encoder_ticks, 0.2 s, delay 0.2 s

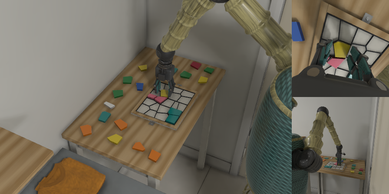R joints 138 -14 -7 112 29 -29 58, 691 -189 39, 0 -1 -100, -98 -18 0, 56. Torso joints 635. Base. Camera 28 978 1173, 41 -63 -66, -84 -55 -1
3614,1891,1974,3319,2384,1713,2706,56,635,0,0,2048

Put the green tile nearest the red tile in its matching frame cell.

3642,1927,1946,3345,2368,1705,2682,58,635,0,0,2048
